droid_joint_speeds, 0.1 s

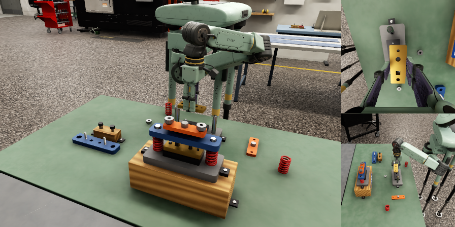R joints -96 111 64 117 59 102 -120, 543 185 132, 0 0 -100, 100 1 0, 37. Torso joints 583. Base. Camera 1286 505 505, -78 -43 -46, -49 87 1

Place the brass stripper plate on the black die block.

[-0.21, -0.15, 0.10, 0.28, 0.17, -0.18, -0.10, 0.76, 0.000, 0.000, 0.000, 0.00]
